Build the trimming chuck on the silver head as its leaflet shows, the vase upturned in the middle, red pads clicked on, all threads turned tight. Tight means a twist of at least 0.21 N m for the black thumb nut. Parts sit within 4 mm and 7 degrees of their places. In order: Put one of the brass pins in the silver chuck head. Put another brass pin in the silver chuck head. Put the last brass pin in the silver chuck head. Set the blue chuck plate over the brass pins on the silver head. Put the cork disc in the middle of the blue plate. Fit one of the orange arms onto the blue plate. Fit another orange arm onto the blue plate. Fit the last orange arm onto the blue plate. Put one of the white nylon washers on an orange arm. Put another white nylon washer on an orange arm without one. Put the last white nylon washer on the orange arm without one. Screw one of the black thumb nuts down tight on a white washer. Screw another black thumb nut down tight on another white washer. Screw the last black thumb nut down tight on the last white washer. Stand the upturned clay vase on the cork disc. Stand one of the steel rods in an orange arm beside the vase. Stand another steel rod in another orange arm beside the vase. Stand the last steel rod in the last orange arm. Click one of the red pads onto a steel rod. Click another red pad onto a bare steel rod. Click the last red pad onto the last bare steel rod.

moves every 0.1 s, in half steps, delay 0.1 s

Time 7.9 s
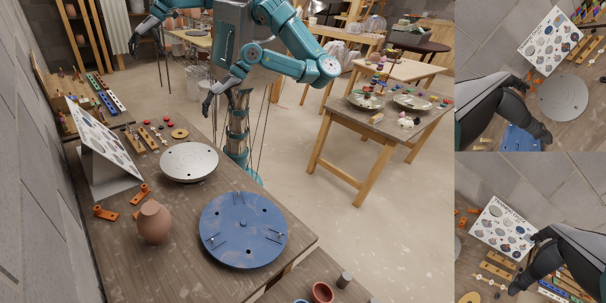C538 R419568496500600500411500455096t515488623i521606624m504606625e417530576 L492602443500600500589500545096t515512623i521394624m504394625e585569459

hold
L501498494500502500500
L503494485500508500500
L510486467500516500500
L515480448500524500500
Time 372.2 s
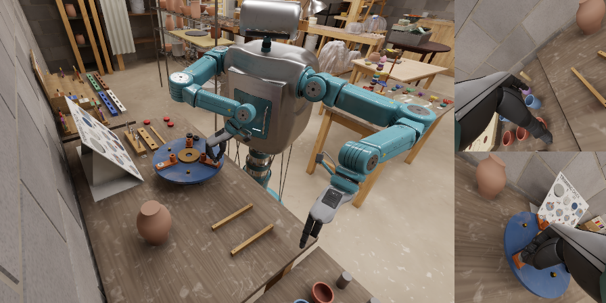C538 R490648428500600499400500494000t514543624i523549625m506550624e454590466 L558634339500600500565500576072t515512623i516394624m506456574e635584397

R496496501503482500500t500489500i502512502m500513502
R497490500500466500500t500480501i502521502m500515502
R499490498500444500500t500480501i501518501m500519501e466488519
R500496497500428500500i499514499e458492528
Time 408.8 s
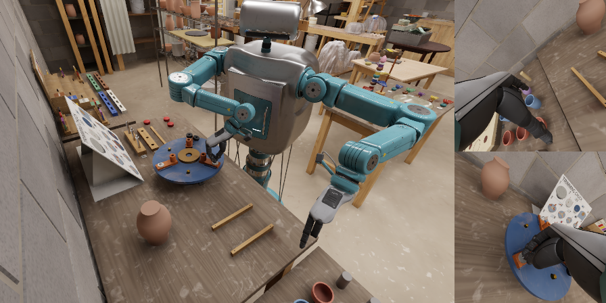C538 R490648428500600499400500494000t516549621i523553625m506543622e454590466 L558634339500600500565500576072t515512623i516394624m506456574e635584397

Rt503523487i497485493
R497504500502500499500
hold
hold
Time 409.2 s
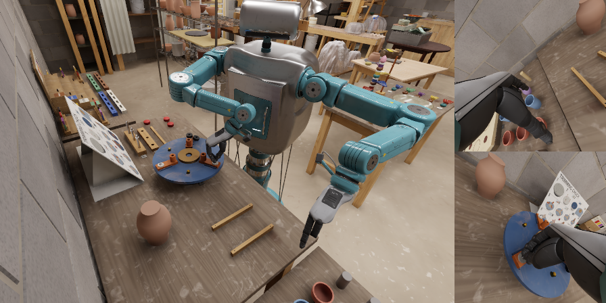C538 R490648428500600499400500495000t517549621i525552624m506542621e454590466 L558634339500600500565500576072t515512623i516394624m506456574e635584397

R500500500500500500500
Ri495487494
hold
R497502500t502517490i495489495m500497498
Rt502515492i496490495m500499499
R496504501t501502498i499498498m501509503
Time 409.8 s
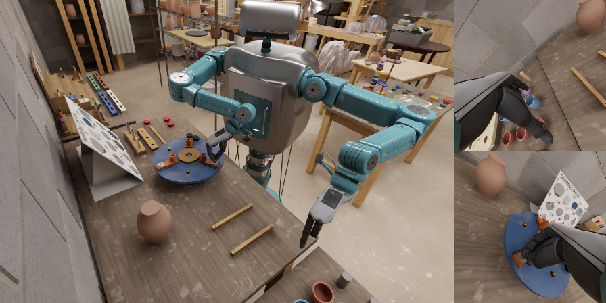C538 R490648428501600499400500495000t516550621i523553625m505540619e454590466 L558634339500600500565500576072t515512623i516394624m506456574e635584397

R494504499t500483503i501511500m501522506
Rt499472503i501516501m501525506
R496504498t498472504i501515502
Ri500509501m500515502
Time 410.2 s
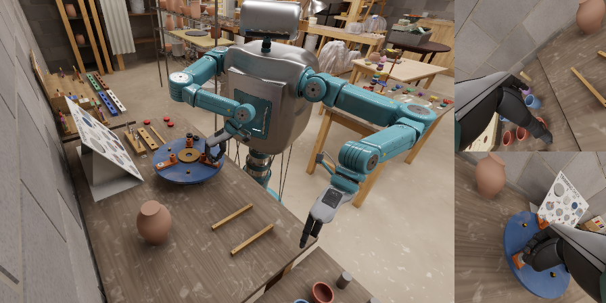C538 R489648428500600499400500495016t516532623i524566625m506561624e454590466 L558634339500600500565500576072t515512623i516394624m506456574e635584397

Rt499494500
Rt500499500i499501499
Rm500505500
hold
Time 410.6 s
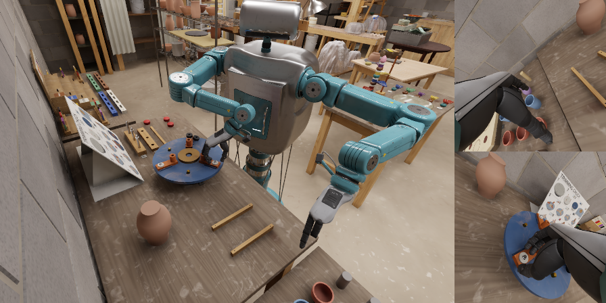C538 R490649428500600499400500495034t515522624i524572625m506569624e454590466 L558634339500600500565500576072t515512623i516394624m506456574e635584397

Rm500505500
Rm500505501
Rm500505501
hold
Rm500505501
hold
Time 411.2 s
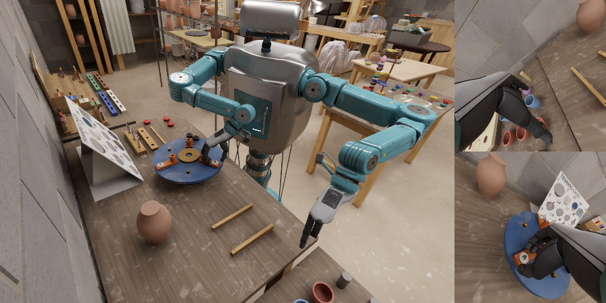C538 R489649428500600500400500495035t515522624i524572625m507573625e454590466 L558634339500600500565500576072t515512623i516394624m506456574e635584397

Rm500502501 Li501500500m500500507
Li504500500m499494526
Li507500500m499469545
Rm499500500 Li507498500m499445542
Lm500451524
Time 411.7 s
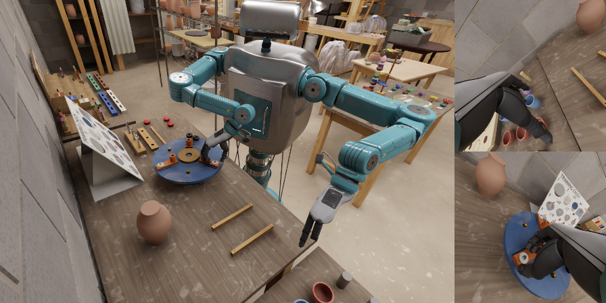C538 R489649428500600500400500495036t515522624i524572625m507574626e454590466 L558634339500600500565500576078t515512623i521398625m503440613e635584397

Rm499499500 Lm503467505
Lm502485499
hold
hold
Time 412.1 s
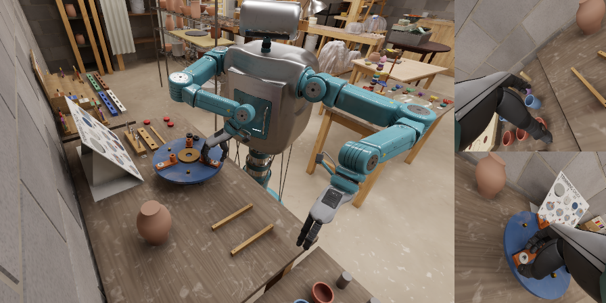C538 R489649428500600500400500495035t515522624i524572625m506573626e454590466 L558634339500600500565500576096t515512623i524395625m506395626e635584397

Rm500499500
hold
hold
hold
